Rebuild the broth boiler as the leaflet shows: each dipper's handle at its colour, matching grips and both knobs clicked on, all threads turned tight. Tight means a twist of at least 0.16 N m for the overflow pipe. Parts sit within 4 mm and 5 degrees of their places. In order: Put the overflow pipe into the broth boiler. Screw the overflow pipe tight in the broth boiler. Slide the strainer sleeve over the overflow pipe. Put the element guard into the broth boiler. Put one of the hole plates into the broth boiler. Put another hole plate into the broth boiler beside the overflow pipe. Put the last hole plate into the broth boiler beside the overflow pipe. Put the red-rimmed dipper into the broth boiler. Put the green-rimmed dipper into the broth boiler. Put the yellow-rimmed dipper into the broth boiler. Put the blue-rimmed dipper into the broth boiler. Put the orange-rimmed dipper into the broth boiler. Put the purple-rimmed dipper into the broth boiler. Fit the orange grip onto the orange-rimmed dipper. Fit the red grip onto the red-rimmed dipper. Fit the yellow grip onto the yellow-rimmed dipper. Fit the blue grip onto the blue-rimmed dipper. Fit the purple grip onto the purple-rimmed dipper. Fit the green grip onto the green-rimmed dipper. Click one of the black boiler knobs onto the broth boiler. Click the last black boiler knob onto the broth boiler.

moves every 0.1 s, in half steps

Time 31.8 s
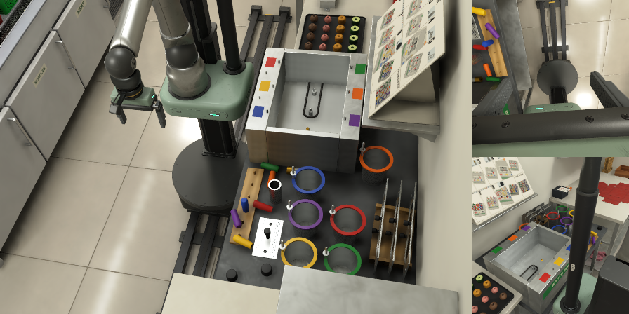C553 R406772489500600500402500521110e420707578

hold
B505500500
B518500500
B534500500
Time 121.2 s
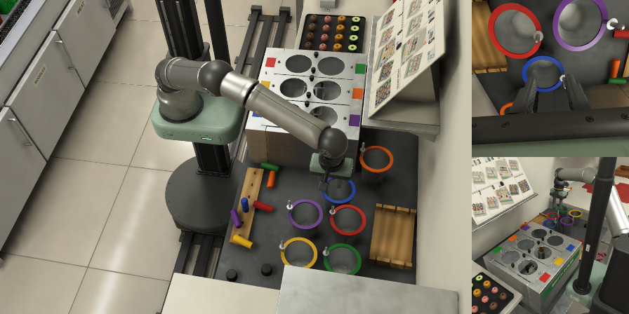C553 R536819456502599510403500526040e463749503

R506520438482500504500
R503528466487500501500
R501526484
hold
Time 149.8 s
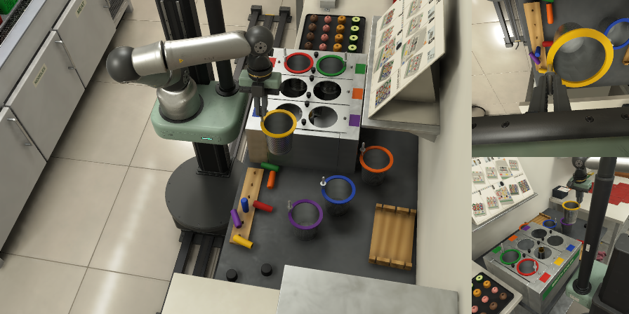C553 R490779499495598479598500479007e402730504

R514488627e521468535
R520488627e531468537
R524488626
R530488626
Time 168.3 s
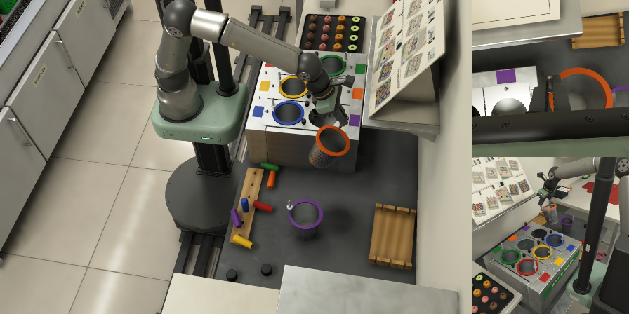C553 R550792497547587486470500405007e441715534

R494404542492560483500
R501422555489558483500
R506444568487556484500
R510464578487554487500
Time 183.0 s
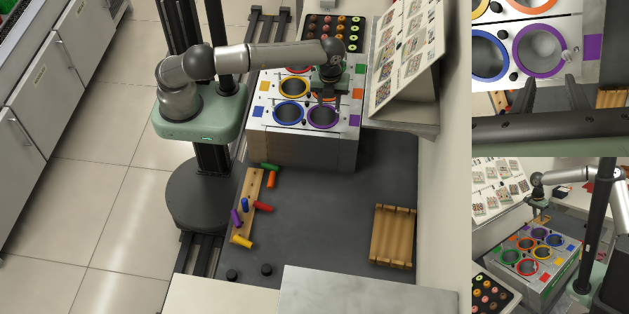C553 R539807521501600505598500478040e449736506

R410562455527500496500e404522435
R410562458531498494500e401536432
R410560458533498493500e400548433
R410558458533500493500e400560436
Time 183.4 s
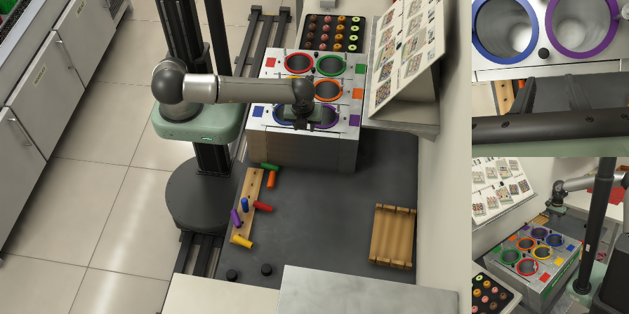C553 R519821511505596526598500479040e428743492

R410558458534500494500
R414564459534498494500
R419574462533498493500
R434582467531500494500
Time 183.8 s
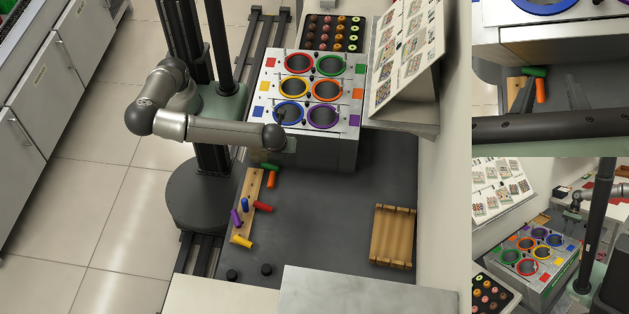C553 R500835503510586550598500480040e407761480

R449588475527500496500
R469586483521500496500
R483578489516500496500
R492564494510498499500
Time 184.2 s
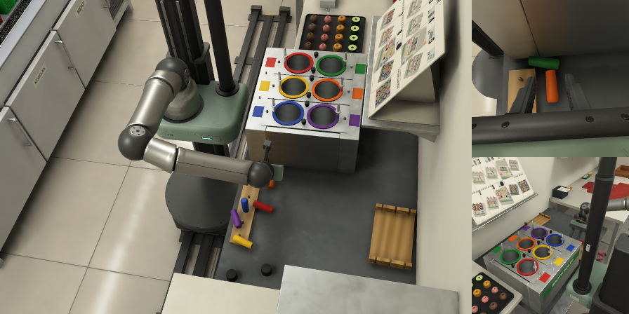C553 R492853498513576564598500480040e400779475

R497548497
R500530500500500500500
R501512499
hold
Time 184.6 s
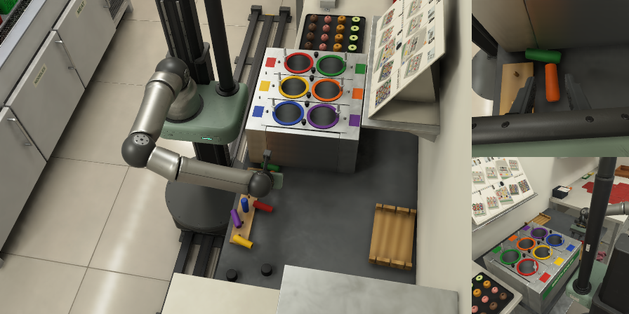C553 R491861498513574566598500481040e401784474

R500500500
hold
R499514499e500518497
R499542496503500500500e503534494
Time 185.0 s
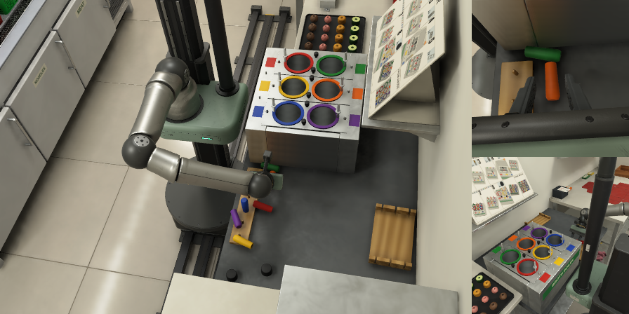C553 R491863498513574566598500481040e401785473

R501554496e510542493
R503546497e511532494
R499530499
R499514499
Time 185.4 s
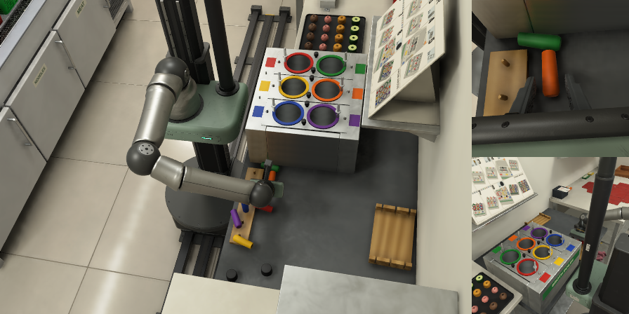C553 R491872497513574567598500481040e402792472

hold
hold
R500500500500500500460
hold
hold
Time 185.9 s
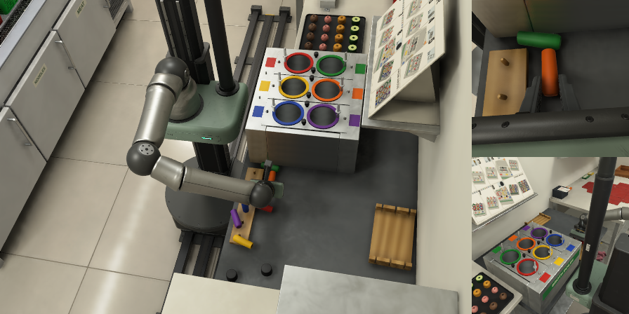C553 R491872497513574566598500481022e402792472

hold
R500494500
R500474500500502503500
R500448500501508507500
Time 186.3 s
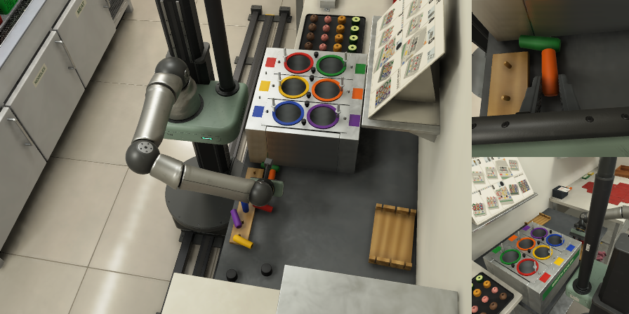C553 R491868497513574566598502479022e402790473

R500420500504520518500
R500400500507530527500
R501388501508538534500
R500382500508544540500e499406530
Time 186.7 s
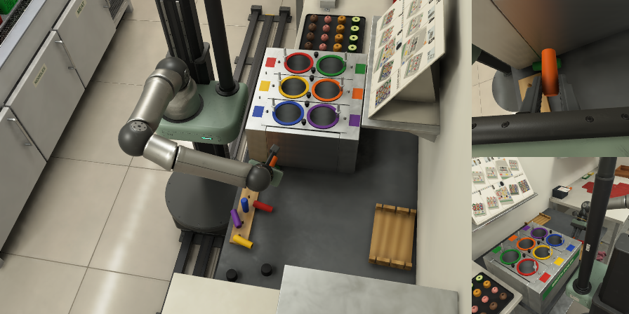C553 R491846497513574566587524456022e401773476

R500380500510548544500
R501382501511550545500
R501386501511550545500
R503392503511550545500
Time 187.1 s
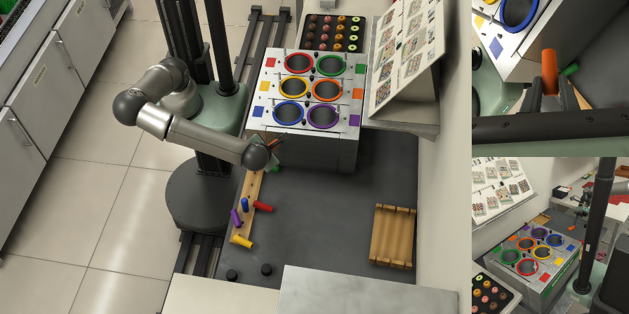C553 R492820497514573567552552432022e402752486

R510398510513550547500
R521402518511552548500
R533412530510550547500
R544424541510550547500
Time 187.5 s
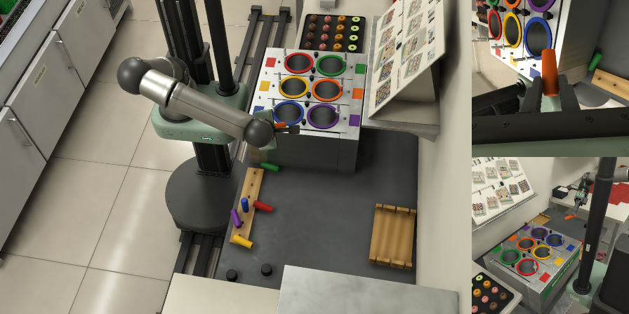C553 R497799502514573567501568427022e409734498

R557442551513550547500
R565458559513552547500e552468538
R569474564510552547500e554476534
R572486567510550547500
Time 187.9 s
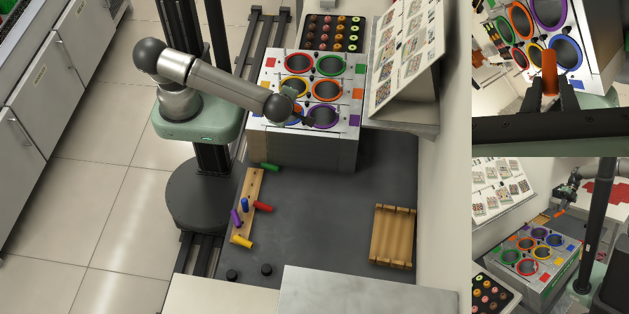C553 R512791516514572568451565442022e420726507

R576494571510550547500
R578498572510552547500
R579498574511552545500
R583498575511550545500
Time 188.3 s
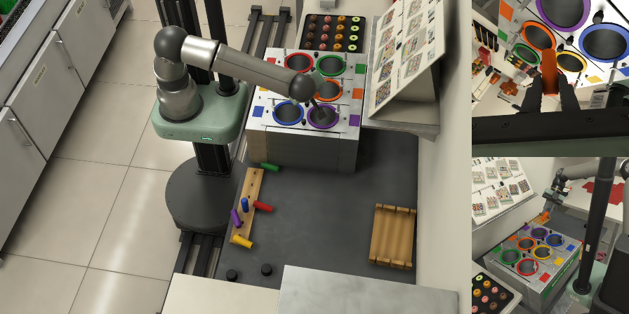C553 R529790531515571569414544473022e435724514

R585498576511550545500
R586498578510548544500
R579498571510540538500
R571498565508534531500
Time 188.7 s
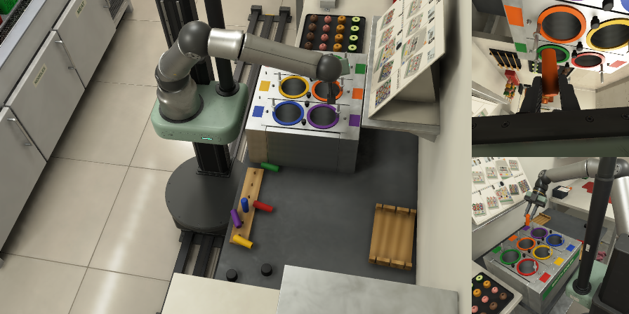C553 R547790548514571569401515505022e450726519

R557500554506528525500
R547506544503522520500
R531516525503514514500
R514520511503510508500
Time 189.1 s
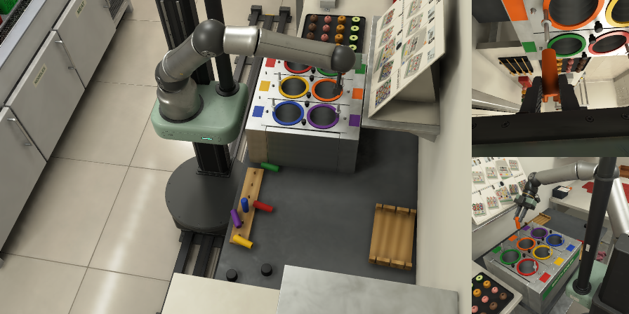C553 R556792556514571569402501520022e459729523

R503516503
hold
hold
hold
R501514501
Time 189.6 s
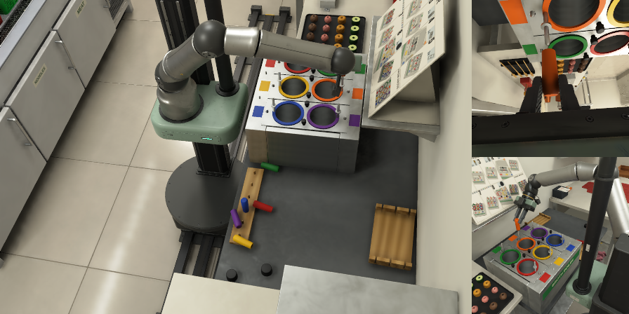C553 R556794556515571569402500521022e460729523

R501530501500500497500
R501540499
R500540500
R500536500
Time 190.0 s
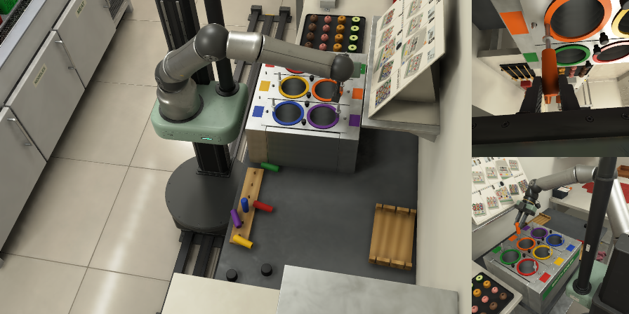C553 R556801556516570569402501522022e461731521

R500530500
R499524501499500501500
R501518504496500501500
R501518504
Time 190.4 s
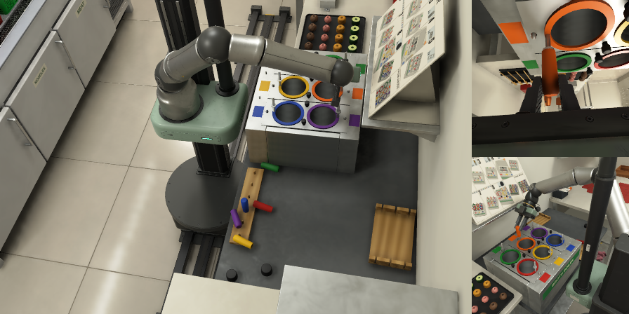C553 R556805556516571569402501521022e462732521

R501522504
hold
R501518504496500501500
R501508501499500501500
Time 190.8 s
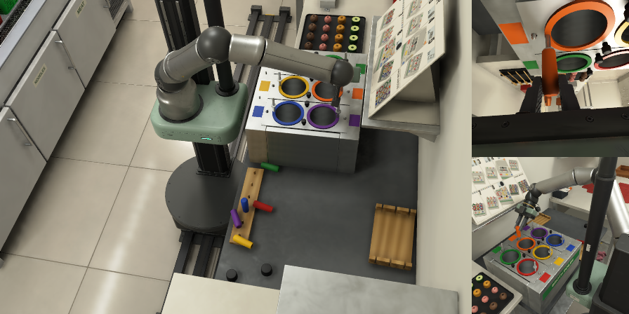C553 R556806556516571569402501522022e463733520

R500498500500500500500
R500494500501500499500
R500492500
hold
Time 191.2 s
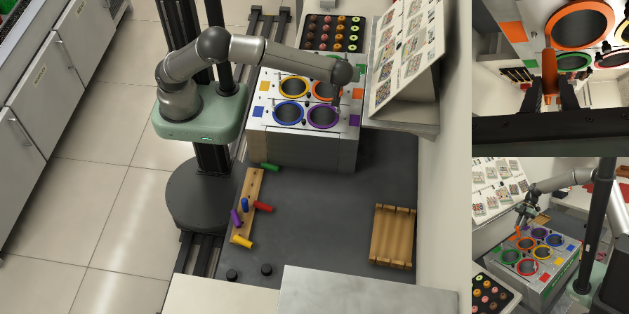C553 R556805556516570569402501521022e462733520

R500496500
hold
hold
R500504500500500503500
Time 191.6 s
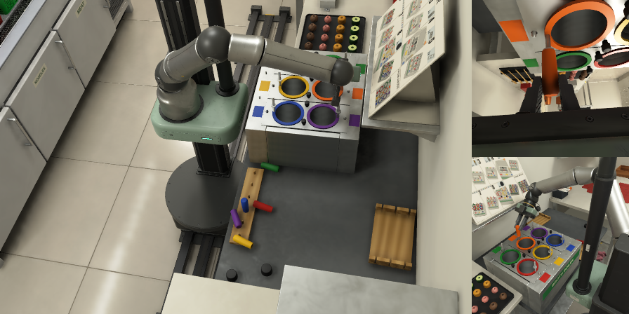C553 R556805556516570569402501522022e462732520

R499508501
hold
hold
hold
R500500500500500500518
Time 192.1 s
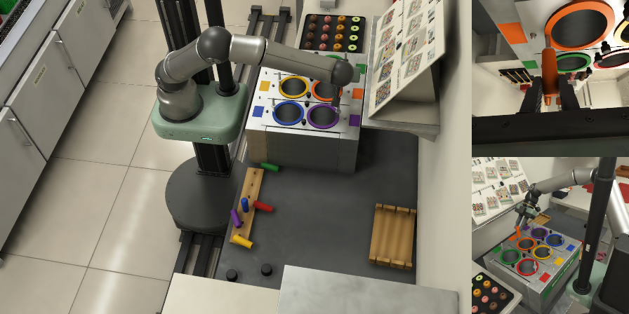C553 R556806556515570569402500521022e462733520

hold
hold
hold
R500496500
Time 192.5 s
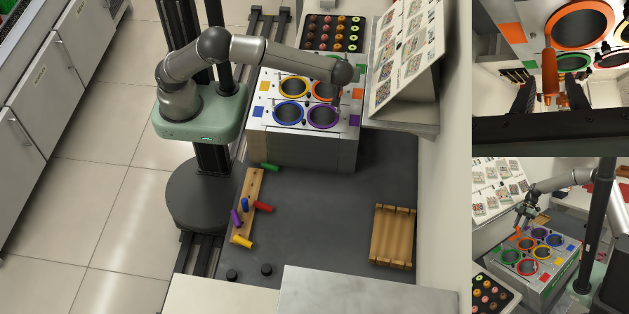C553 R556805556515570569402500521040e462733520

R500470500
R497448494499498499500
R475464472492492492500e467478499
R451496445484486484500
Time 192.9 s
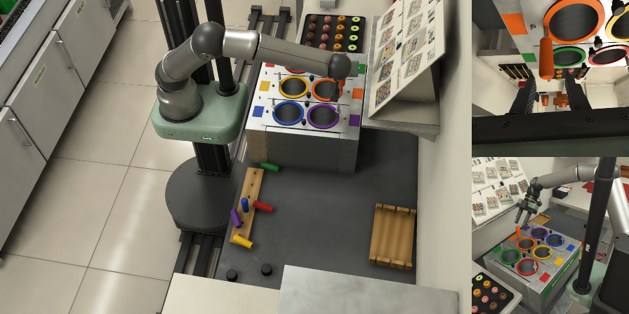C553 R553798552516573567402505518040e459729521

R432524426476478479500
R425542419472472475500
R424548412469468475500
R424548409466464475500
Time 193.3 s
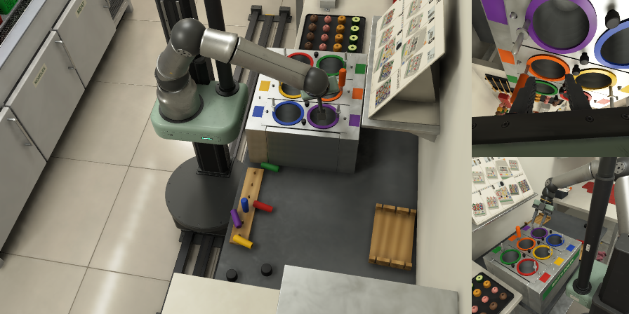C553 R536807534518583553404525493040e446724520

R425550411462460473500
R425550408460458475500
R428548405459456479500
R431548405459454482500
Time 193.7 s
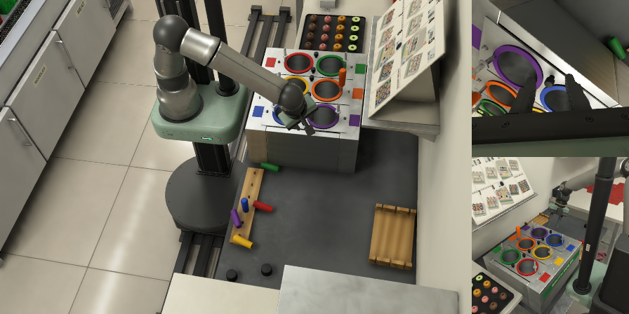C553 R520818514520592533418534454040e434720520

R432548404459454484500
R432550401460454486500e460500489
R435550401460456489500e463504483
R436550402460458491500e467508482
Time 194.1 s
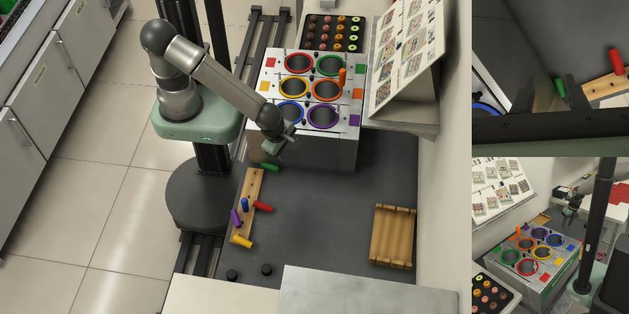C553 R505829492522597511443522421040e426720517

R438552407463460494500
R439558411469464497500
R443572426473470499500
R451582448477476500500
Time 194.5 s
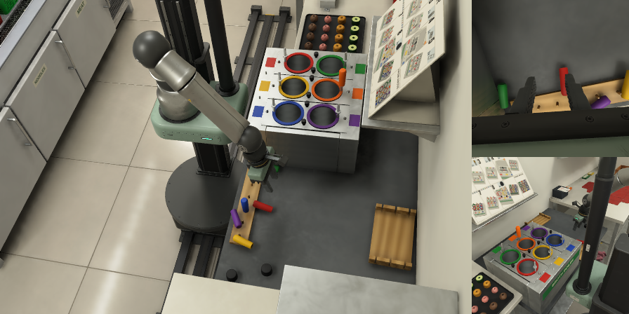C553 R492844474524597495466504406040e421724511

R462582473487488501500
R472574489
R480558497
R487540501
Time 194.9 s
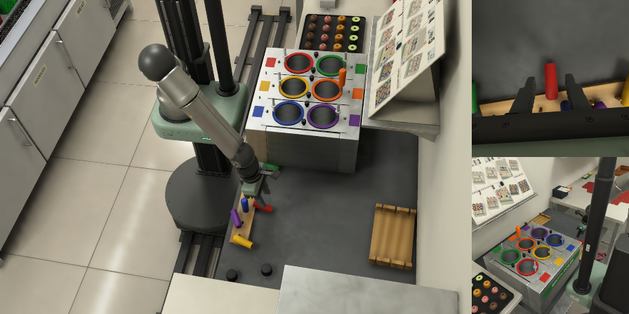C553 R486858472523597493469500405040e424730504

R494522503
R499508501500500500500
hold
hold
R494526503
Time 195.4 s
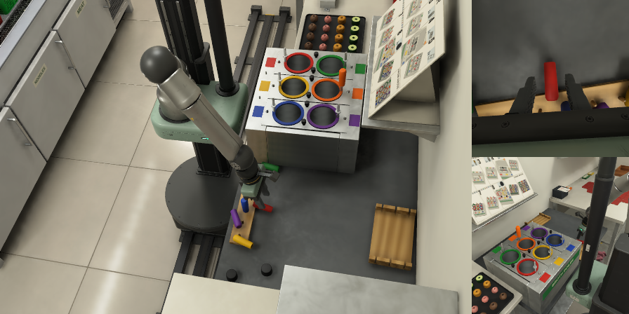C553 R486860472523597493469500405040e425731503

R487550504500502500500
R487552504
R489536503
R493520501
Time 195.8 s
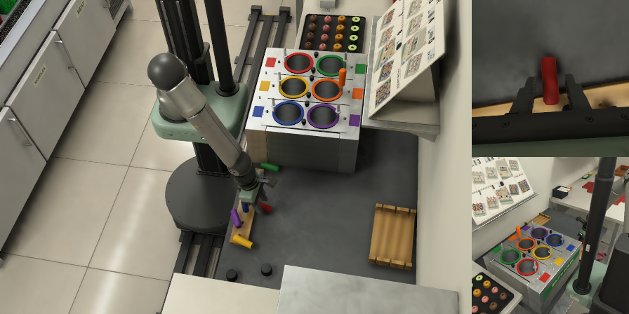C553 R483870473523597493468500405040e429735500

hold
hold
hold
R500500500499500501460
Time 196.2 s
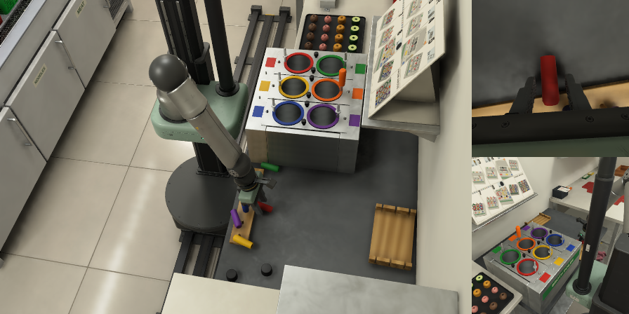C553 R483871473523597492468500405037e430735499

hold
hold
hold
R501486501
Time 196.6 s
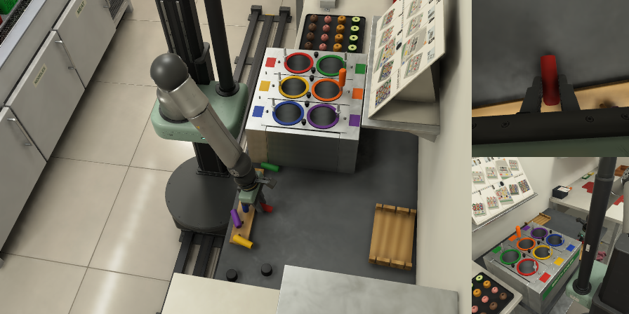C553 R483870473523597492469500405022e431735500

R500460503
R499430504
R499402504
R500386511
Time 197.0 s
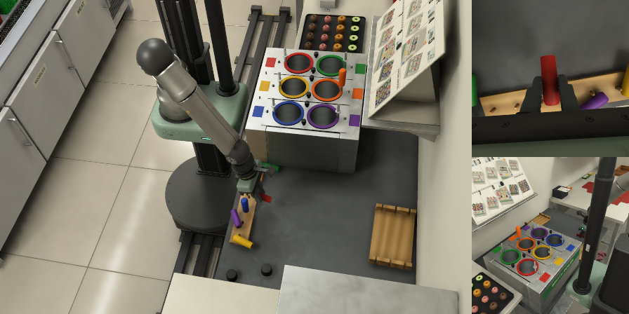C553 R483853474523597492468499405022e423727507

R499380524
R497386542506502503500
R496396564514506508500
R494410582521510513500
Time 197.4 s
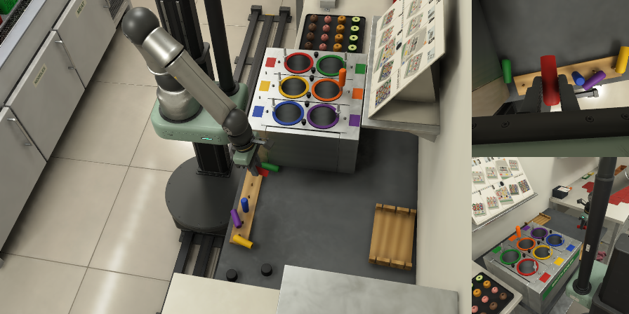C553 R482829485519598497465504406022e414715525

R491424602527514518500
R490442615530516524500e511474568
R490456623533518527500
R490464629535520530500
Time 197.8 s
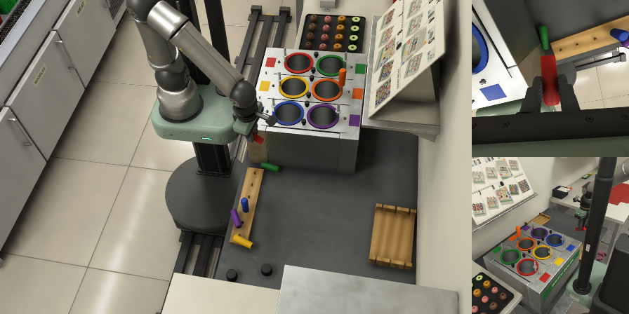C553 R480817510502598517452516414022e416709541

R496466632535520533500
R504466632534520537500
R513466629534520540500
R521466626534520540500
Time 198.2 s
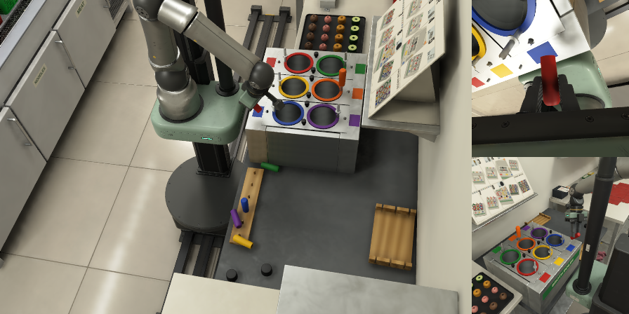C553 R482809539480589542435520427022e421709543

R530464623531520540500
R537464622530518541500
R545464616527516541500
R554466613524514538500
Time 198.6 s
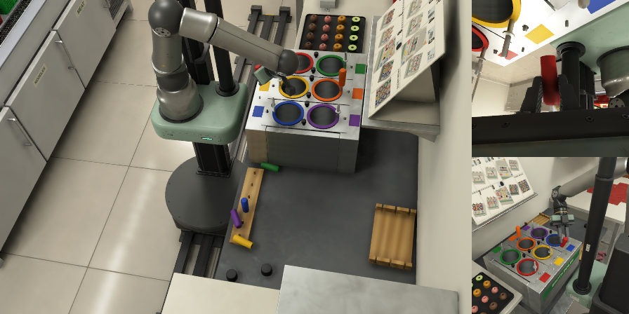C553 R490801564463570562421512439022e431714531

R559466610523512537500e585546449
R564466606521510533500e588548463
R562468602516508527500e585544483
R557476593510506518500
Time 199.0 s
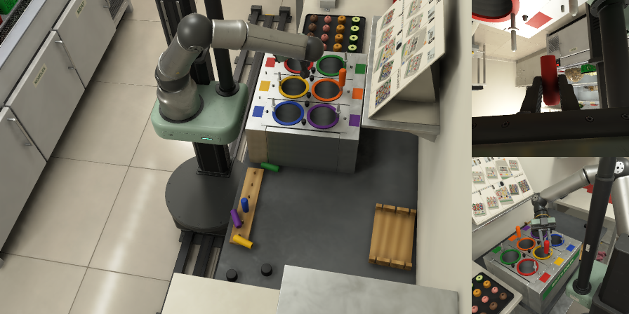C553 R503794587453552572417501445022e450723524

R552486581
R541502558
R523522534501502501500
R510526513
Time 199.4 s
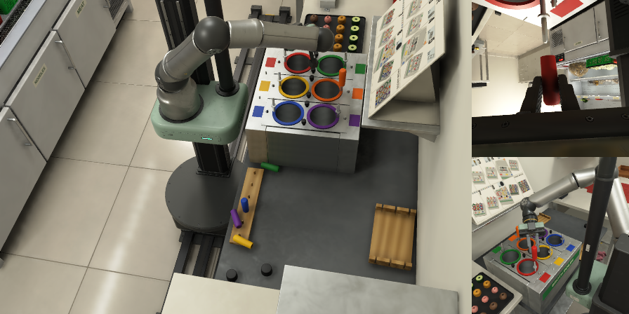C553 R510795597453549573416500446022e460728525

hold
hold
hold
hold
R500512500499500501500
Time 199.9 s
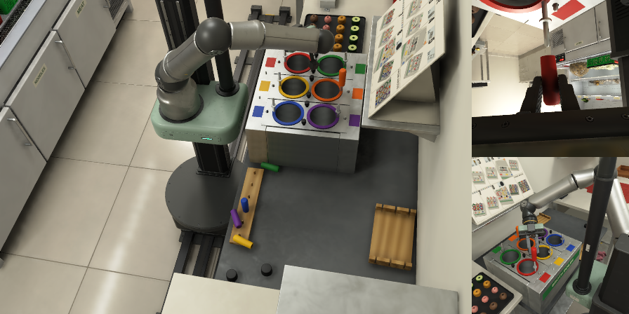C553 R510796597453549573416500446022e461729525

R500524500497500503500
R500528500
R500528500
R500530500
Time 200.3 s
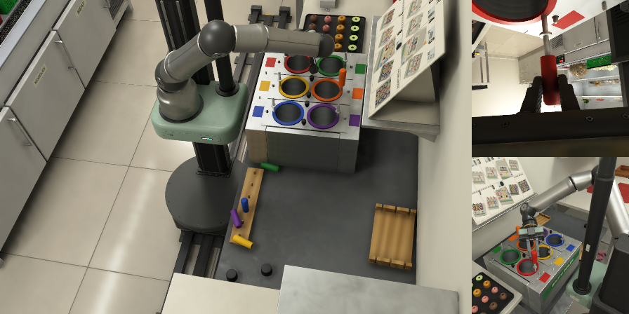C553 R510802597452549573416498446022e464731524

R500532500
R500528500
R500522500
R499518501499500499500
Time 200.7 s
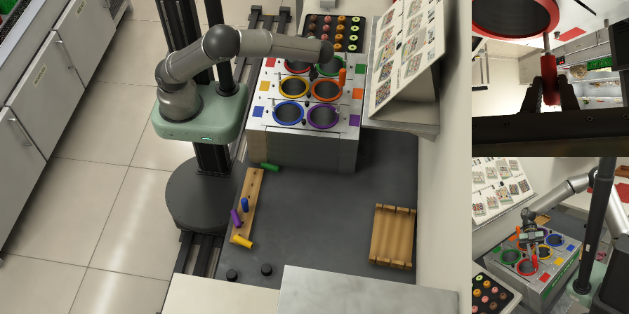C553 R510808597452549573416498446022e466734523

R499516501497500497500
R499518501496500499500
R497520503494500497500
hold
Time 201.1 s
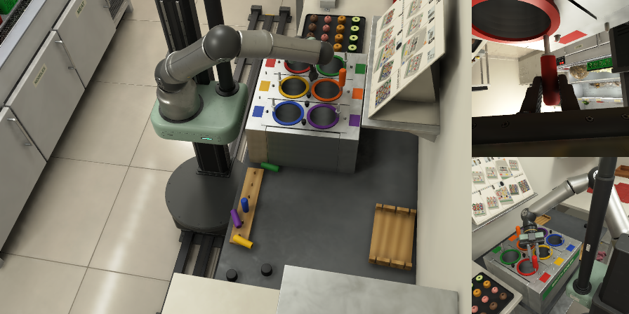C553 R510808598453550573416499446022e467734523

hold
R500508500497500500500
R501500499500500503500
R500496500
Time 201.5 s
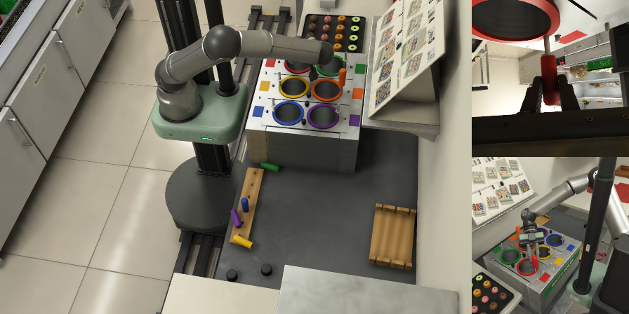C553 R510808597452549573416499446022e467734523

R500492500
hold
hold
hold
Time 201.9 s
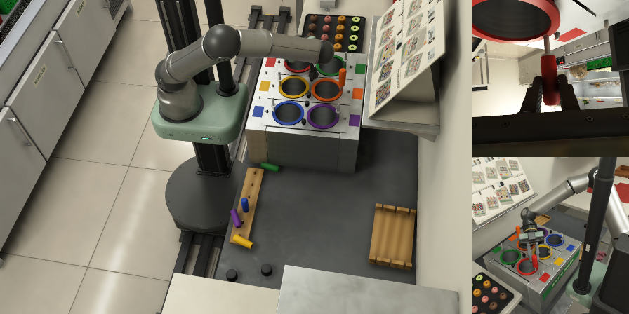C553 R510808597452549573416498446022e466734523

R499504499
R499508499501500499500
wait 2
R500502500500500500518
hold
